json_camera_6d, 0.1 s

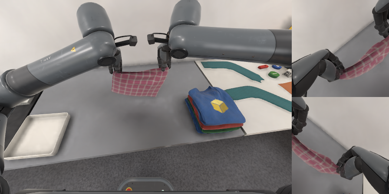R 74 -128 509, 2 72 69, -13 -69 72, 0, tips 17 42 122, 24 58 124, 6 59 125, -13 53 121. L -116 -109 494, 1 71 70, 13 69 -71, 0, tips 16 -49 119, 24 -57 125, 6 -57 124, -13 -51 121. Base. Head 0 50. Camera 1296, 0 -64 -77
{"right": {"position": [0.074, -0.128, 0.509], "rotation": [-0.991, 0.108, -0.079, -0.132, -0.686, 0.716], "gripper": 0.000, "thumb": [0.017, 0.042, 0.122], "index": [0.024, 0.058, 0.124], "middle": [0.006, 0.059, 0.125], "ring": [-0.013, 0.053, 0.121]}, "left": {"position": [-0.116, -0.109, 0.494], "rotation": [0.992, -0.097, 0.086, 0.129, 0.694, -0.708], "gripper": 0.000, "thumb": [0.016, -0.049, 0.119], "index": [0.024, -0.057, 0.125], "middle": [0.006, -0.057, 0.124], "ring": [-0.013, -0.051, 0.121]}, "base": [0.000, 0.000, 0.000], "head": [0.001, 0.873]}

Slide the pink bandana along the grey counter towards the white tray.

{"right": {"position": [0.074, -0.128, 0.509], "rotation": [-0.991, 0.108, -0.079, -0.132, -0.686, 0.716], "gripper": 0.000, "thumb": [0.021, 0.072, 0.106], "index": [0.022, 0.039, 0.116], "middle": [0.006, 0.047, 0.120], "ring": [-0.013, 0.053, 0.121]}, "left": {"position": [-0.117, -0.109, 0.494], "rotation": [0.992, -0.096, 0.086, 0.129, 0.694, -0.709], "gripper": 0.000, "thumb": [0.022, -0.070, 0.107], "index": [0.022, -0.037, 0.115], "middle": [0.006, -0.046, 0.119], "ring": [-0.013, -0.051, 0.121]}, "base": [0.000, 0.000, 0.000], "head": [0.001, 0.871]}
